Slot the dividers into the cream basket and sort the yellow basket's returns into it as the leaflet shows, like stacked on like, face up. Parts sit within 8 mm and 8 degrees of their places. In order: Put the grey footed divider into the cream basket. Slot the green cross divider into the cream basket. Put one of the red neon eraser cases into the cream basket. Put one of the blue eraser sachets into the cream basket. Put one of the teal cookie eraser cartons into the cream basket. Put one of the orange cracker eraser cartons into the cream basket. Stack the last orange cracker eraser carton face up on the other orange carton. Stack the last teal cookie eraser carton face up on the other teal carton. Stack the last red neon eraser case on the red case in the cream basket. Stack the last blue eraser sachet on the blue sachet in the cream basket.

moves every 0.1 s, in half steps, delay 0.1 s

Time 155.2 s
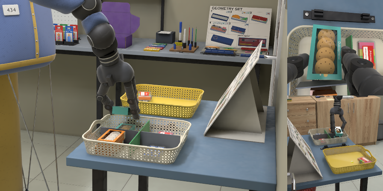C515 R490603609527593524593482468053t500446676i515518691m485525691e364483579

R506500523449506520500
R505508518462504514500
R503514514475502510500
R498510506485502505500
hold
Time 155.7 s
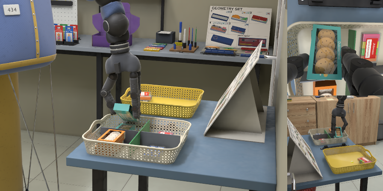C515 R491606612517598494593482469053t500446676i515518691m485525691e381475589

hold
hold
hold
R500502500511498498500
R498506492522496495500
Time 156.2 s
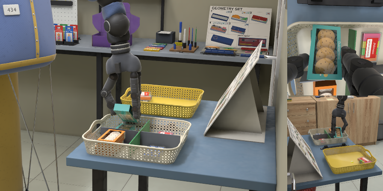C515 R491606612518598497594482470053t500446676i515518691m485525691e380476588

R495510485532496492500t500498500i500499500e442550458
R496514483538494489500t500497500e438560455
R498514484543492489500t500496500e440568456
R498512484543492489500t500498500e448572462
R498514484543494489500t500501500e459574468
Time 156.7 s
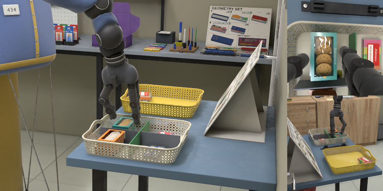C515 R491609609524592529594485470056t500443677i515517690m485525691e366490578

R496516483543494489500t500501500
R497514486537494491500
R498510489530494493500
R500504496518498495500
R500498500507500497500
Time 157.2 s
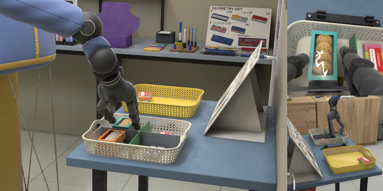C515 R490612605528579555595488470055t500444676i515517690m485525691e360503574

R500496504t500501500
hold
hold
hold
R501480503
R501462503
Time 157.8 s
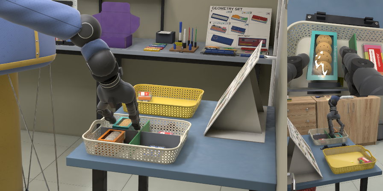C515 R490612605528578555595488470055t500444676i515517690m485525691e359503573

R501450503
R498454503e498478503
R500470504e502482504
R501488503e508496503
hold
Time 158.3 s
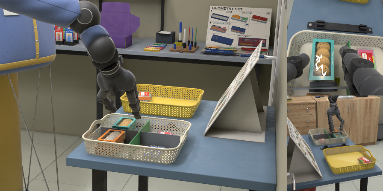C515 R490603606528578555594487470054t500444676i515517690m485525691e358498574

hold
Rt500513504i500499500m500487497
Rt500542507
Rt500569500m500490498
Rt500584482
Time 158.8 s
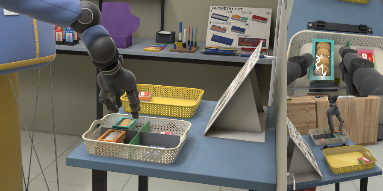C515 R490603605528578555595487470024t500468683i515516690m485513689e358499574

Rt500564477
Ri500497499
Rt500533479i500493499m500493499
Rt500527482m500494499
Rt500524483i500492499m500494500
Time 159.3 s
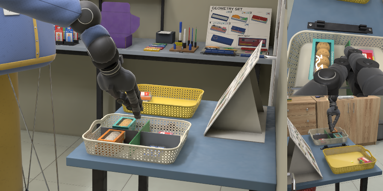C515 R490603605528578555595488470000t500521677i515528692m485526691e358499574

Rt500503497i500486498m500485498
Rt500495501
Rt500489504
Rt500489504m500489498
Rt500489504
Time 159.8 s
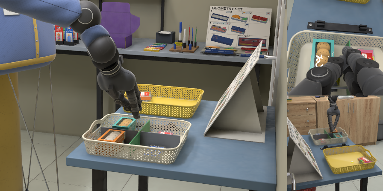C515 R490603605528578555595487470000t500512680i515520691m485519691e358499574

Rt500489503
Rt500489503i500496499
Rt500489503
Rt500489503
Rt500489502
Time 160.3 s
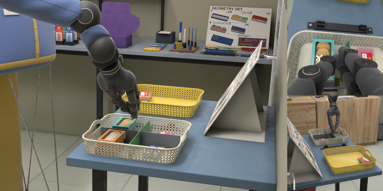C515 R490603605528578555595487470000t500500683i515514689m485513689e358499574

Rt500489502
Rt500489501
Rt500491500
R498494506t500493499
R502484516497500501500t500494498
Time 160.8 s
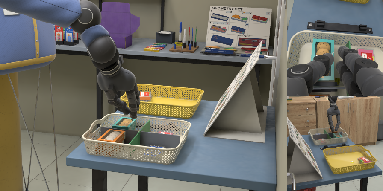C515 R490603605528578555595487470007t500484685i515514689m485512689e358498574

R505474532494498501500t500493498
R513474565489496502500t500491499
R519482596483494504500t500489499e545472519
R524490618481492504500t500489499e559464526
R524492625479492503500t500490499e569464533
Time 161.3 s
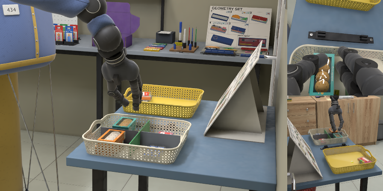C515 R493599620525584549596487474019t500472683i515514689m485512689e366492578

R523494629477492502500t500490499e576466537
R523496629477492502500t500490498e584470543
R525494628479492503500t500490498e592466553
R523496629477492502500t500490498e598464561
R525496631477492502500t500490498e601468568
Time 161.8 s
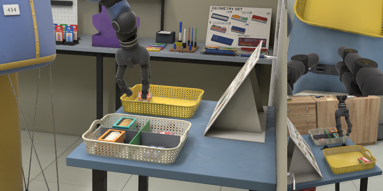C515 R500599653519592533598485484034t500457680i515514689m485512689e388481590

R523494629477492502500t500490497e603468576
R525494631477490502500t500490497e608464591
R523496629477492502500t500491497e605464599
R523496629478492500500t500495497e604470608
R523498629477492499500t500499498e600472617
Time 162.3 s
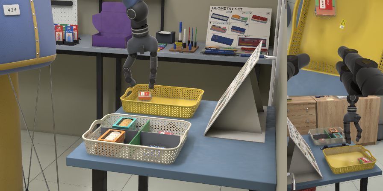C515 R506599686516598515599485494049t500442676i515514689m485512689e415472614

R523506620479492499500t500502499e593482617
R518518605481494500500t500500501e582494608
R512526570488496500500t500496501e559508574
R504532538494498498500t500494501
R501522510
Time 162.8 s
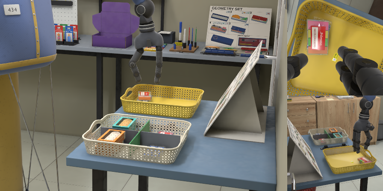C515 R511604711516599501599484502052t500439676i515514689m485512689e433470637

hold
R499498502
hold
Rt500497500
hold
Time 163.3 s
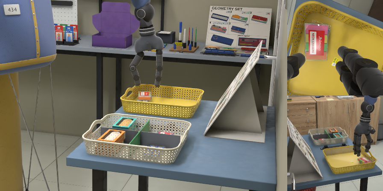C515 R511605711516599501599484502054t500437676i515514689m485512689e434471638

hold
hold
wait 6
R492512505499500502500t500499500
R487526506499502502500
R488538507
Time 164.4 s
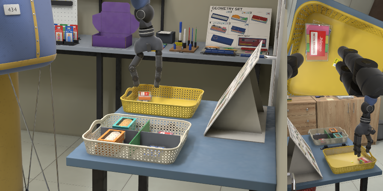C515 R509609712515599500599485501057t500433676i515514689m485512689e435473638

R495538504e512526503
R498530503
R500520504
R501510503
R503506502
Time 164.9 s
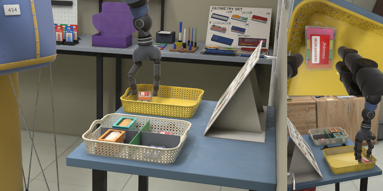C515 R509615712515599500599485501057t500433676i515514689m485512689e437477638

R509500501t500498501
R515498503t500499500
R518498502
R517498504
R509498504
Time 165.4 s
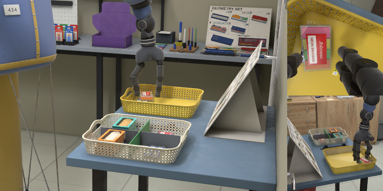C515 R513616712515599500599485501058t500432677i515514689m485512689e438478639

R505498503
hold
hold
R498478503500498500500
R498456503500492500500e488470500
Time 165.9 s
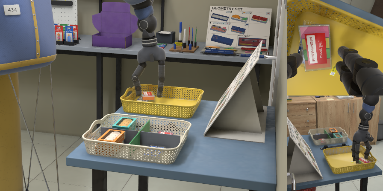C515 R513615712515599501599485502058t500432676i515514689m485512689e438478639

R494436501500464500500e476450496
R491434503500434500500e468444491
R486454503500414500500e472458489
R486480503502402501500e479470491
R488496504502398501500e488478500
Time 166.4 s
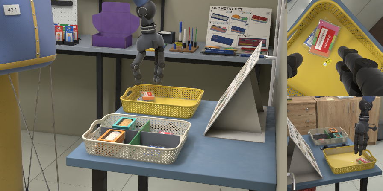C515 R510603713513599509581485557058t500432676i515514689m485512689e431465638

R490498505502400501500e493478510
R487498506502400501500e499476521
R487498506502398501500e504474531
R487496506502396501500e508470543
R487498506502396501500e512468555
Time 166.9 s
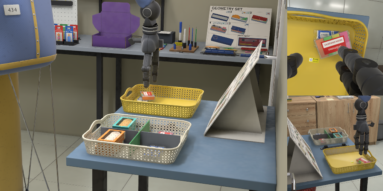C515 R507602714499599516494484599058t500432676i515514689m485512689e430457645

R487498506502396501500e516466567
R486498507500392500500e516462582
R486496507500390500500e517460595
R486496507502388501500e515460605
R486496507502392501500e513462609
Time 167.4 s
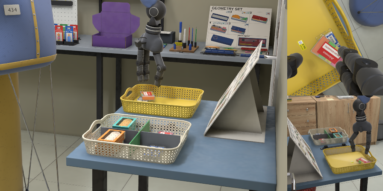C515 R503602715486599510420483558058t500432676i515514689m485512689e434446667

R486500507500402500500e511476593
R487502506500414500500e512498548
R490512505500434500500e516518513
R492516502500454500500e517524496
R494512501500476500500e511518498
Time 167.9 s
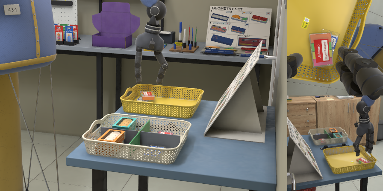C515 R500605716483599499402483493058t500432676i515514689m485512689e436444679

Re507510500
hold
hold
R497518505e514528483
R497538505e525550469
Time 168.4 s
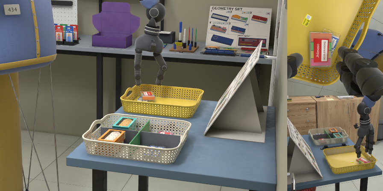C515 R500607716483599498402483489058t500432676i515514689m485512689e437446678

R497550505e529564462
R498550503e528566464
R496542502e522558469
R499526502498498499500e516542479
R498510503e509524489
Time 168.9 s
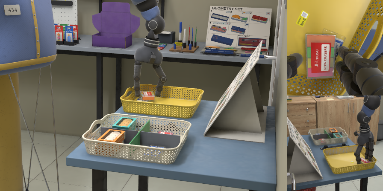C515 R500618716483599498402483489058t500432676i515514689m485512689e443460669

hold
hold
hold
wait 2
R498498499
hold
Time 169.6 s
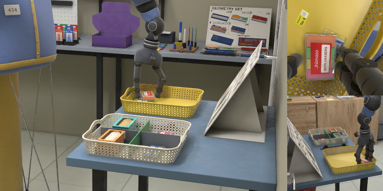C515 R500619716483599498402483489058t500432676i515514689m485512689e443461669

hold
hold
Rt500511501
hold
Rt500511501
Rt500511500
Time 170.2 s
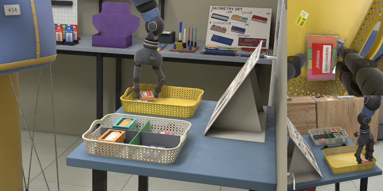C515 R500619716483599498402483489049t500441677i515514689m485512689e443461669

Rt500512500
Rt500512500
Rt500512499
hold
Ri500496499m500494499
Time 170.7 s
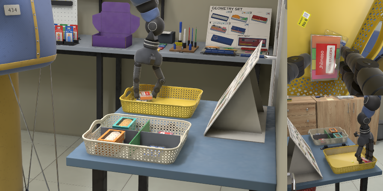C515 R500619716483599498402483489047t500448677i515518690m485517690e443461669

Rt500508500i500495499m500493498
hold
hold
R499480502e498504484
R498458499e491504466
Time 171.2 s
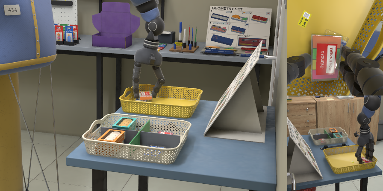C515 R500618716483599498402483489047t500449678i515518690m485517690e443461668

R500430493500502500500e482502448
R501414479e473484454
R505422444499506502500e466472457
R508446410501510503500e466474457
R510474385500512504500
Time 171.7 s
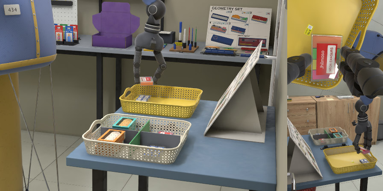C515 R501601705483599499402483493047t500449678i515518690m485518690e435456655

R514490376500512504500
R515498374499512502500
R513498373499514502500
R513496373499514502500e482528443
R514496376498512503500e485552431
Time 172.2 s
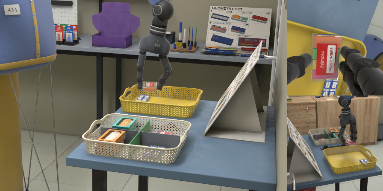C515 R505599671480598502402480504047t500449678i515518690m485517690e428458640

R512498374498512503500e489558433
R512500374498512503500e490560439
R514498376499514502500e495548456
R513498377499512502500e500536474
R513496377496512502500
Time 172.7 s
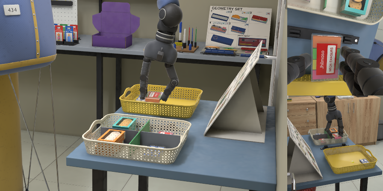C515 R508599637478598505404478516047t500449678i515518690m485518690e424469626

R513498377496512502500
R513504384499512502500
R512510396499510502500
R508522429497508501500
R505526463
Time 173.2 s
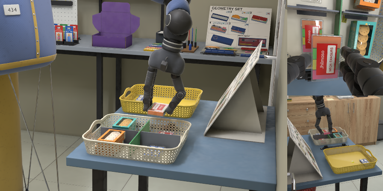C515 R511603608477597507406476526047t500449678i515518690m485517690e427477624

R499518490
R499504502
R500496504
hold
hold
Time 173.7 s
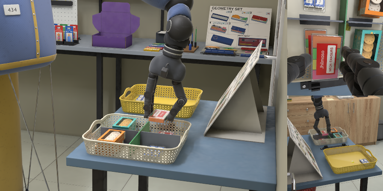C515 R511605607477597506406476526047t500449678i515518690m485517690e427479623

hold
hold
R500496504
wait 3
R509502497499498497500
R517510492498496496500
R513530494499496497500e517546499
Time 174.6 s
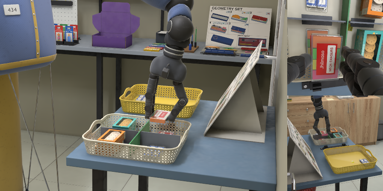C515 R513606606478598505406478525047t500449678i515518690m485518690e428481624

R506546499e514560490
R497550501
R499534502498500499500
R498522506
R500514504
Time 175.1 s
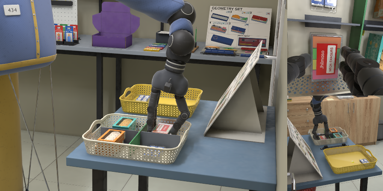C515 R514617606479598505405478524047t500449678i515518690m485518690e429489622

R498508503
hold
hold
hold
Rt500505500i500497499m500495499
hold
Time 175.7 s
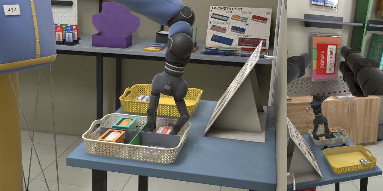C515 R514618606479598505405479524047t500448678i515519690m485518690e429490621

hold
Rt500498500i500499500m500499500
hold
Rt500498500m500499500
Rt500498500i500499500m500499500
Rt500498500
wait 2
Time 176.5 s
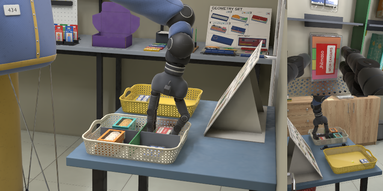C515 R514618606479598505405479524051t500445678i515518690m485518690e429490621

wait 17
R499496502
hold
hold
R500496504
hold
hold
Rt500495499
hold
hold
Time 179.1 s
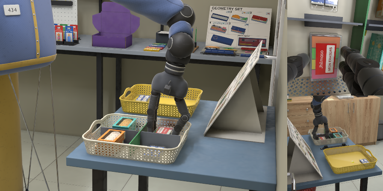C515 R514618606479598505405479524055t500441677i515518690m485518690e429490621

Rt500497500
hold
Rt500498500
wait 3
R498478503
R497458505
R497428512
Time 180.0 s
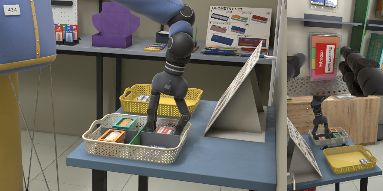C515 R514614606479598505405479524058t500438677i515518690m485518690e428487621

R494414527
R490426560
R484452595500500500500
R482476617500498500500
R481492626
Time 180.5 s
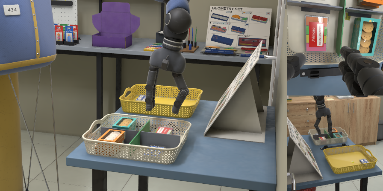C515 R511599620480598504405480524058t500438677i515518690m485518690e423475621

R483498629
R483498629501500498500e507494512
R480498630
R480496630
R480498630503498499500
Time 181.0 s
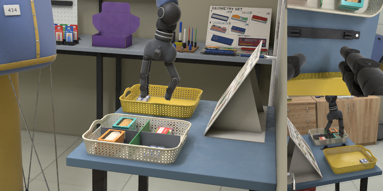C515 R507599653481598503405481523058t500438677i515518690m485518690e424472624

R483500629
R481500628
R481498628500500500500
R480498630501500498500e533508538
R481498628e532506540
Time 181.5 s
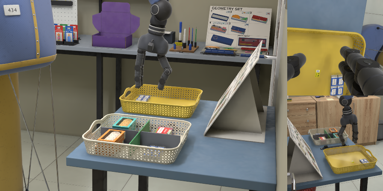C515 R502599686482598503404482522058t500438677i515518690m485518690e431473632

R481504621
R484516606500498500500
R489526572
R496530540
R497520515
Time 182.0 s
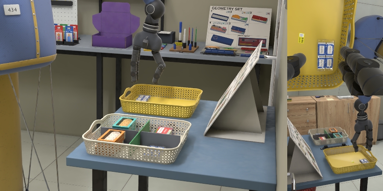C515 R498603712482598503404482521058t500438677i515518690m485518690e439478641

hold
hold
R498498503501500498500
hold
hold
